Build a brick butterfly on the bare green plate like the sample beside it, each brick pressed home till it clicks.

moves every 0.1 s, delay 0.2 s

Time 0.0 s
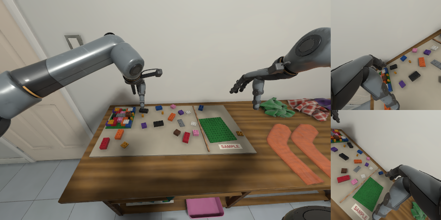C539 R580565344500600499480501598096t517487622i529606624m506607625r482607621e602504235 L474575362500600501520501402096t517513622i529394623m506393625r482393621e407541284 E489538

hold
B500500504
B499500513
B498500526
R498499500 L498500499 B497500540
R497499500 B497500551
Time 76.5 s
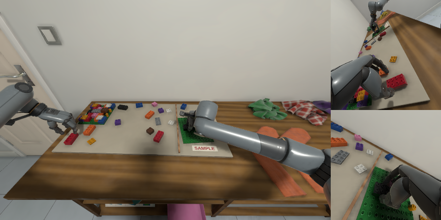C538 R535620362487599501517501599013t516526623i525566624m506545564r486543557e609576280 L380613347500600501403500477028t517484624i526424625m506456575r487460567e380570261 E503538

R500502500t500498500
R501498500t500498500i500501500
R501496500500500500500t501498500i500502500
R500496500t501497500i500502500
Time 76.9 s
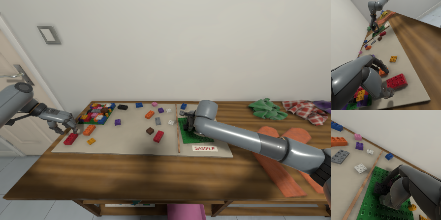C538 R535620361487599499517503599016t515524623i525568624m506545564r486543557e609576279 L380613346500600501403500477028t517484624i526424625m506456575r487460567e380570260 E503538

Ri500502500
Rm500499503r500499502
Ri500501500m500499507r500498506
Rt500500501i500501500m500498507r500497507
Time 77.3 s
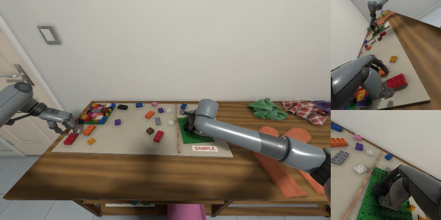C538 R535619361487599499517503599020t516521623i526570625m506545564r486543557e609575279 L380613346500600501403500477028t517484624i526424625m506456575r487460567e380570260 E503538

Rt501500501i500501500m500500507r500498506 L500501500
Rm500500505r500499504 L500507499
Ri500501500r500500503 L500513499t500496500i500502500
L500515499t500494500i500505500
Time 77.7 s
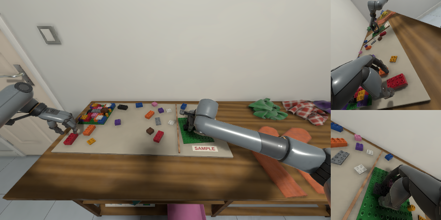C538 R535619361487599499517503599020t516520623i526571625m506543571r487540564e609575279 L379613346500600501403500477028t517484624i526424625m506456575r487460567e380570260 E503538

L500513499
L500508500t500495500i500505500
L500503500t500496500i500504500
Lt500496500i500504500
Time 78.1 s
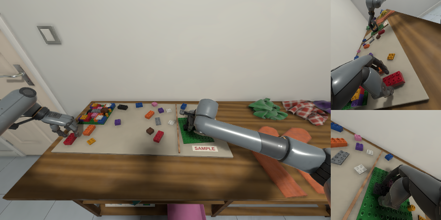C538 R535619361487599499517503599021t517520624i526572625m506543574r487540566e609576279 L379619346500600501403500477021t517479624i526428625m506456575r487460567e380572259 E503538

Lt500496500i500504500
Lt500499500i500501500
Rm500500501 Lt501496499i500504499m500500499r500500499
R500499500 L500499500t501493498i500507498m500500497r500500497
R500494500 L500493500
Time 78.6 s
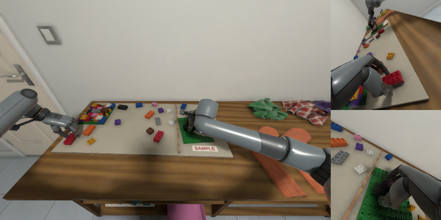C538 R535619361487599499517503599021t517520624i526572625m506543574r487540566e609576279 L379620346500600501403500477016t517476624i526431625m506456575r487460567e380573259 E503538

R501487501 L503486501t500492498i499508498m500500497r500500497
R506481508500498499500e502486503 L513480503500499500500m500500497r500500497
R512479517500495498500t500497500i500503500 L524479505t501492499m500500497r500500497
R519481527500492497500t500496500i501504500 L536483507m500500497r500500497
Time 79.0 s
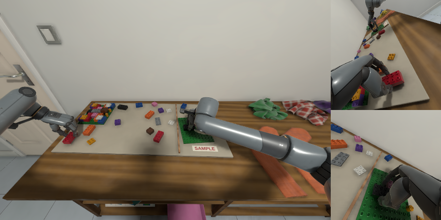C538 R536617361487599499517503599021t517520624i526572625m506543575r487540566e609574279 L380617346500600501403500477014t517475623i525432625m506456572r487460564e380572259 E503538

R524484534501490497500 L545490509
R526485538501489497500 L550496510m500500497r500499497
R527486540501489496500 L552499511e504504508
R528488540502489496500 L553500511500499499500
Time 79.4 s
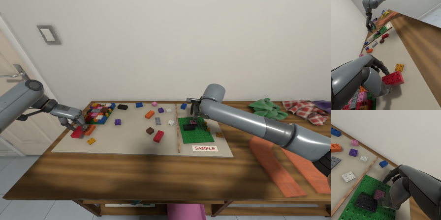C538 R543608372491600498506502600026t517517624i526576625m506543575r487540566e609568282 L394609349499600501403500476014t516475623i525432625m506456568r487459560e380571260 E503538

R527490539502489496500 L553499511m500500497r500499498
R525492535502490496500 L553499511
R521495530502491497500 L553500511500499500500
R515502520502494498500 L552500510t502492498m500499499r500499499
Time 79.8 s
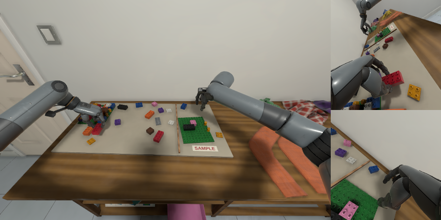C538 R555603389497600498489501599027t517517624i526576625m506543575r487540566e604564287 L417609354500600500403500475014t516475624i525432625m506456566r487458558e382573264 E503538

R508507511501497499500 L552499510
R504507505 L553499510
R501504502 L552499511501499500500
L552499511e520504523
